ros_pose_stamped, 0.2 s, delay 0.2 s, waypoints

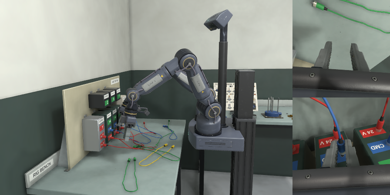R 634 67 128, 35 20 -92, 0 98 21, 13. L 488 427 163, 20 9 -98, -42 91 0, 34. Base. Camera 142 1599 574, 19 -97 -16, -98 -19 -2
right_pose: {position: {x: 0.6344, y: 0.0670, z: 0.1284}, orientation: {x: 0.017, y: 0.978, z: 0.103, w: 0.178}}
right_gripper: {position: 0.0133}
left_pose: {position: {x: 0.4878, y: 0.4270, z: 0.1631}, orientation: {x: -0.213, y: 0.971, z: 0.021, w: 0.106}}
left_gripper: {position: 0.0342}
base: {forward: 0.0000, left: 0.0000, turn_left: 0.000}

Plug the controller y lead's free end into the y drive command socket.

right_pose: {position: {x: 0.6534, y: 0.0673, z: 0.1282}, orientation: {x: 0.014, y: 0.978, z: 0.101, w: 0.179}}
right_gripper: {position: 0.0000}
left_pose: {position: {x: 0.4876, y: 0.4269, z: 0.1633}, orientation: {x: -0.209, y: 0.972, z: 0.021, w: 0.108}}
